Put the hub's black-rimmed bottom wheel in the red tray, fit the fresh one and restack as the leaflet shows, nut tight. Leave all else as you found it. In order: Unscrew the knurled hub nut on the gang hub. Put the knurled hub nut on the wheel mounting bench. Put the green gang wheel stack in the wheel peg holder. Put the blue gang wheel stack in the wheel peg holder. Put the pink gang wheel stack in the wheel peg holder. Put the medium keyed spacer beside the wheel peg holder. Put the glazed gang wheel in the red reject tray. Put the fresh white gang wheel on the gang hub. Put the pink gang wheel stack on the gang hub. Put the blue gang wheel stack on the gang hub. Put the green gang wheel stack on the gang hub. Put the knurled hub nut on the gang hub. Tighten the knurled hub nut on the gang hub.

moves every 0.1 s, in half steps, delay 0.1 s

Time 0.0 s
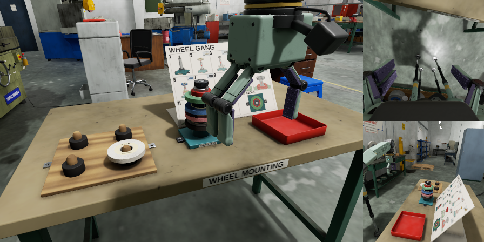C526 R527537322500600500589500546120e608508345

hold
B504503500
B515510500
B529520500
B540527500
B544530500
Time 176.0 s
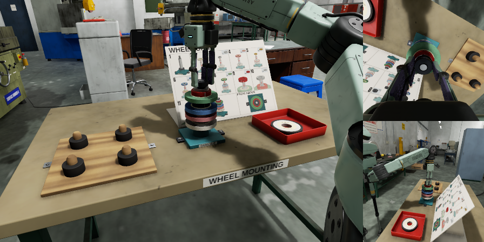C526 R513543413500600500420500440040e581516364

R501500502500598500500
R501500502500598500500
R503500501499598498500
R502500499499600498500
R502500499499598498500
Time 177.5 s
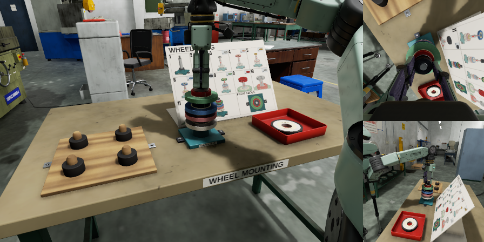C526 R513543413499600500515500599041e581506358

hold
hold
hold
R500500500500504500515
hold
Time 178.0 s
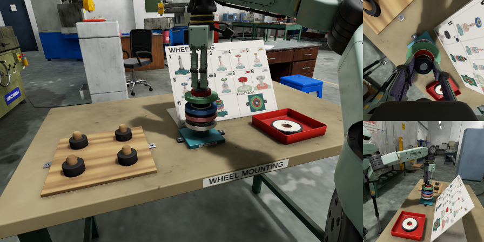C526 R513543413500600500530500595040e581505358

hold
hold
hold
hold
R500492500
R500478500
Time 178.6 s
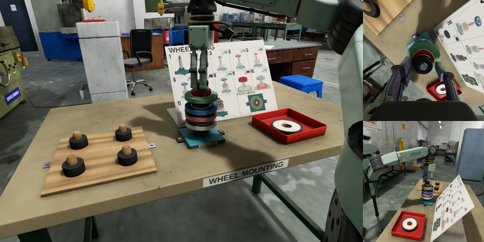C526 R513543413500600500531500595056e581505358

R499456498
R500434496500498500500
R505426487500490500524
R511432474500478500500e497482488
R515450462500470500500e513492490
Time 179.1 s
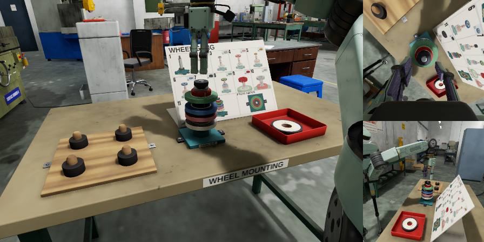C526 R514531412500600500529500596057e578501356

R516468459500466500500
R517478456500466500500
R516484455499466498500
R516488459497468499500
R513492469498474501500
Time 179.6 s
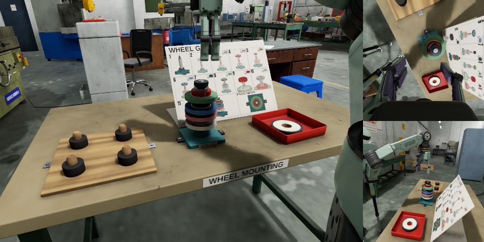C526 R518522401500600501500499600080e584499352

R509494479498482501500
hold
hold
hold
hold
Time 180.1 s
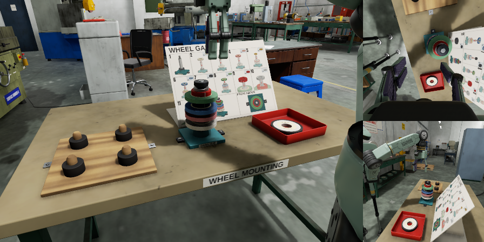C526 R519520397500600500487500599080e587499351

hold
hold
hold
hold
hold
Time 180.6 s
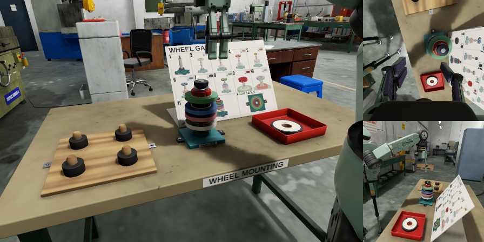C526 R519520397500600500487500599080e586499351

hold
hold
hold
hold
hold
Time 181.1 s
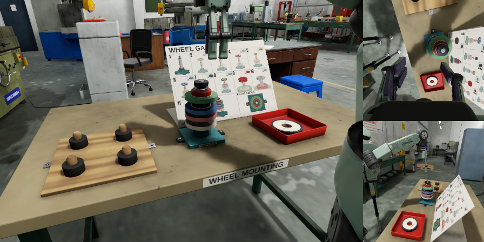C526 R519520397500600500487500599080e586499351

done
